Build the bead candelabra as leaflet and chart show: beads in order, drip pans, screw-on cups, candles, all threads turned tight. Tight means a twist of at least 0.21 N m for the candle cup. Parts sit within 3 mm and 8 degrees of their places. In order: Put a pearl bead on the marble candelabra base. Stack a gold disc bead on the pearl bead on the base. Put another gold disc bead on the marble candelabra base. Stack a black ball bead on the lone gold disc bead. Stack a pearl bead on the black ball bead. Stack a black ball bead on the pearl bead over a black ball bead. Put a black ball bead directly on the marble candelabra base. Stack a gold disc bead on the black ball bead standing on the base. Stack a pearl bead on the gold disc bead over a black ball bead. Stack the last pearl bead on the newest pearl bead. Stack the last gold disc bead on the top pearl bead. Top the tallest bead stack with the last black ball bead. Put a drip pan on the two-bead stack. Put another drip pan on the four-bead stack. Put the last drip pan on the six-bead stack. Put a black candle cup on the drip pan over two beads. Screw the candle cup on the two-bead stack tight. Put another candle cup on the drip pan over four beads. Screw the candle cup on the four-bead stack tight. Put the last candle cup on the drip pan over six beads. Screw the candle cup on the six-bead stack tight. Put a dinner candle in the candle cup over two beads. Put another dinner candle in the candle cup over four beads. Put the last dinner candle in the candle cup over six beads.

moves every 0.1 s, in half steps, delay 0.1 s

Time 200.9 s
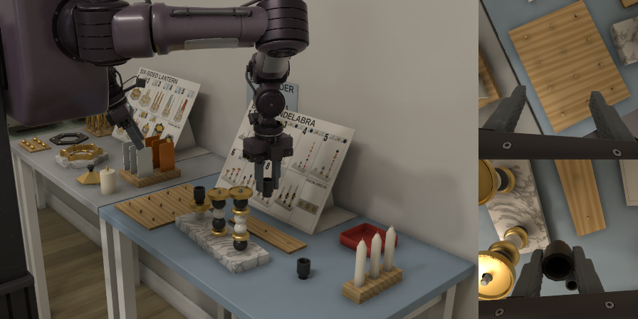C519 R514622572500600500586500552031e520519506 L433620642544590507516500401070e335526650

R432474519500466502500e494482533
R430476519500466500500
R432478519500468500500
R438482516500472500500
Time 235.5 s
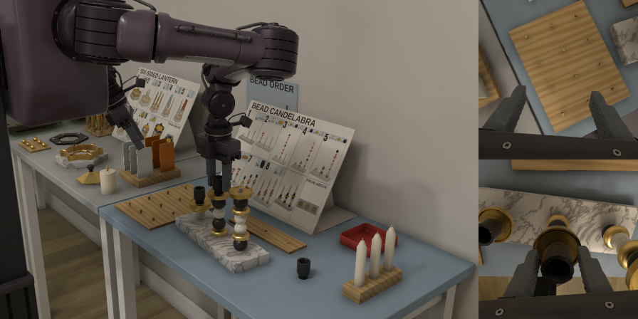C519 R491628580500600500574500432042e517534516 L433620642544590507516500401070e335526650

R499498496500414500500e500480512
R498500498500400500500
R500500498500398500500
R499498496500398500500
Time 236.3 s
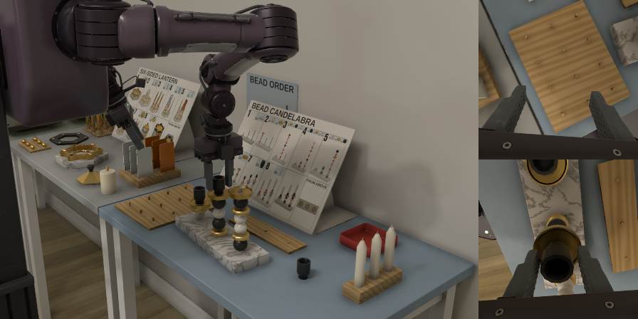C519 R490628580500600501576499565042e518525520 L433620642544590507516500401070e335526650

R499500496500400500500e496476515
R500498498500400500500
R500498498500400500500
R499498496500400500500e494472515
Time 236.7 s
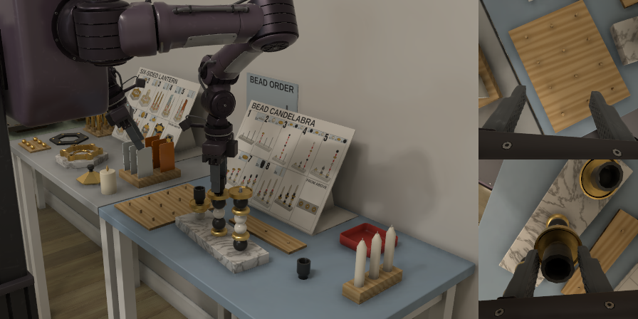C519 R490628580500600500509500600042e517520523 L433620642544590507516500401070e335526650

R499498496502398500500
R500498498502398500500
R500500498500406500482e492474515
R499500496500440500500
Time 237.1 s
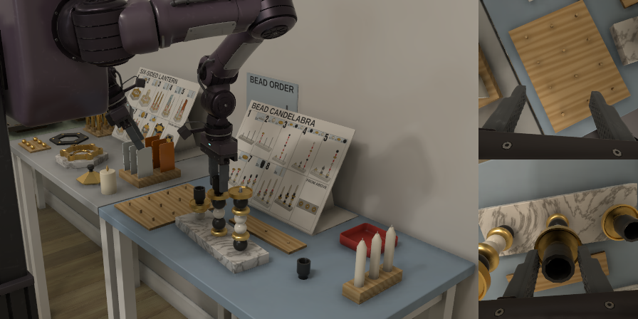C519 R490628580500600500438499578042e515513526 L433620642544590507516500401070e335526650

R499498496500476500500
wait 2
R499498496500500500500
hold
R499498496500500500490
hold
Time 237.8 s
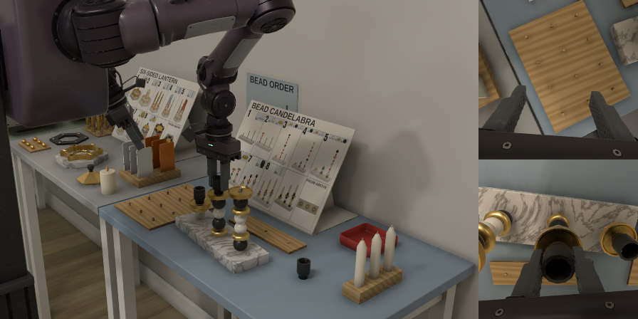C519 R490628580500600500430500571031e515513526 L433620642544590507516500401070e335526650

hold
R500498498500538500500
R500498498500576500500
R502498498500588500500e508522487
R502498498500590500500
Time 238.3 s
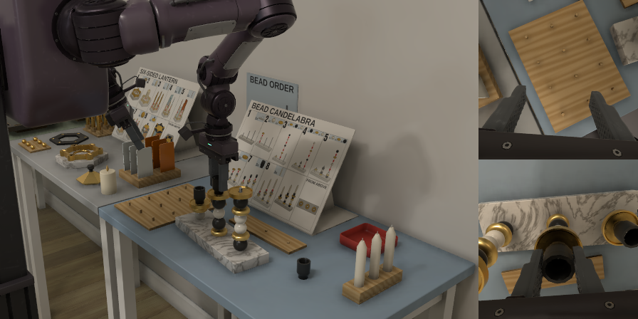C519 R490628580500600500460500592031e516516524 L433620642544590507516500401070e334526650

R502498498500590500500
R502498498500590500500e505520489
R502500498500592500500
R498500498500592500500
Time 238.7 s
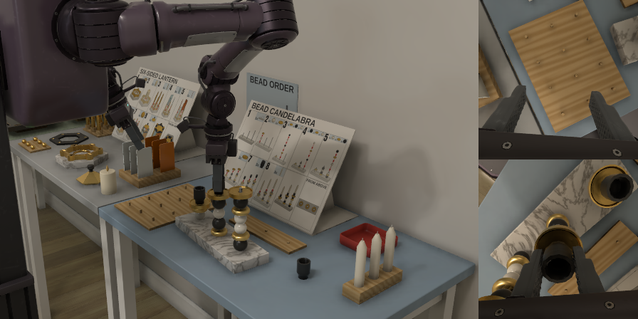C519 R491628580500600500536500593032e517521522 L433620642544590507516500401070e334527650

R498500498502582500500
R498500498502574500500e500514498
R498500500502572500500
R498500498502572500500
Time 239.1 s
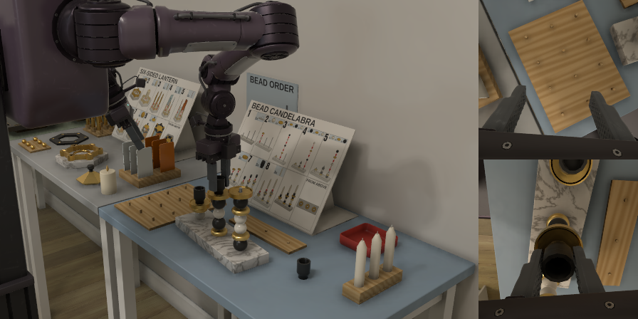C519 R491628580500600500577500564031e517525520 L433620642544590507516500401070e335525650

R498500500502572500500
R500500500500566500500
R500500498502540500500
R502500498502516500500
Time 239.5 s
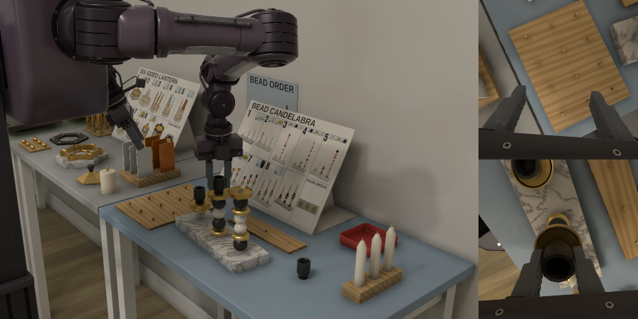C519 R490628580500600500598500519032e518529519 L433620642544590507516500401070e335526650

R502500498
hold
R502500498500500498513
hold
hold
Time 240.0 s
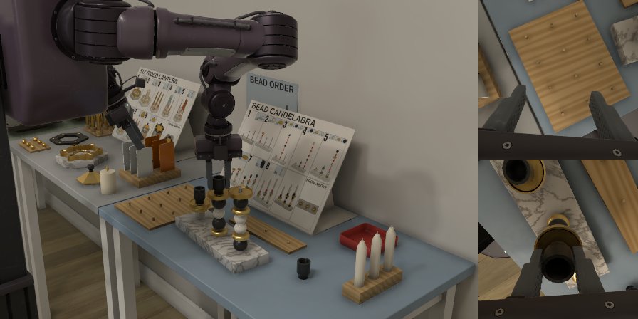C519 R490628580500600500599500517031e518529518 L433620642544590507516500401070e335526650

R500500498500500500500
hold
hold
hold
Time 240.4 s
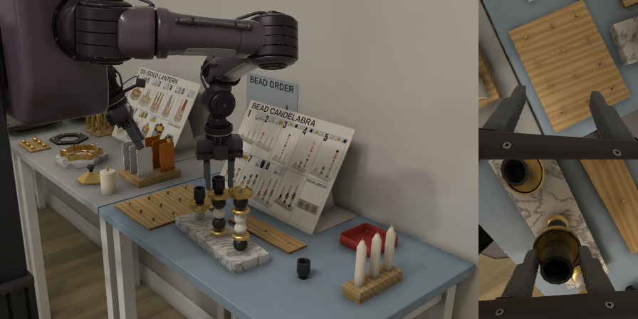C519 R491628581500600500599500517044e518529519 L433620642544590507516500401070e335526650

hold
R499474496
R503448492e505468491
R515434474500498500500e510454470
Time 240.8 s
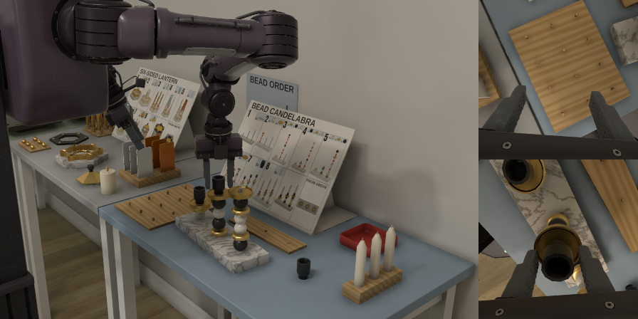C519 R491624580500600500599500517044e518525517 L433620642544590507516500401070e335526650

R528432452500496500500e510442450
R542444434500494500500e509448430
R550462421500492500500e507466412
R556480418500490500500
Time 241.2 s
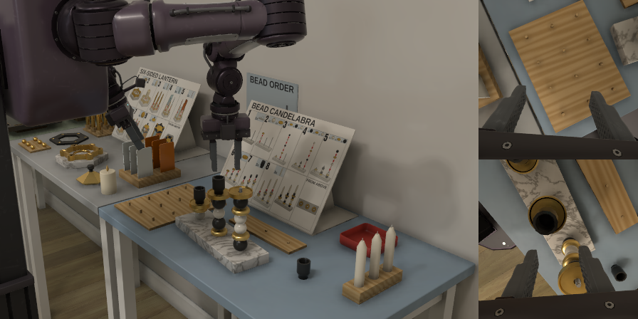C519 R498611569501600500598499521044e520515501 L433620642544590507516500401070e335526650

R562494421500490500500
R566518433498490500500
R566542445498490500500
R563560460500490500500
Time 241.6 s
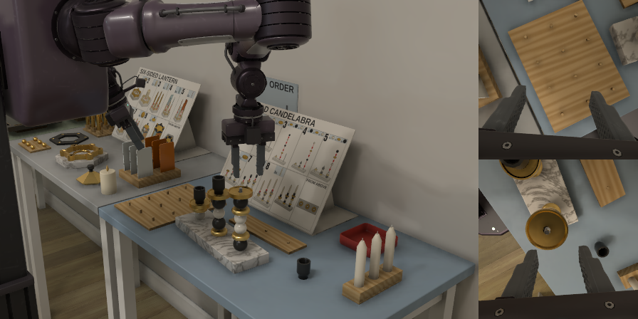C519 R512613553500600500596500528044e519517484 L433620641544590507516500401070e335526650

R560572468500492500500
R559576472500492500500
R557576474500492498500
R555574475500492498500
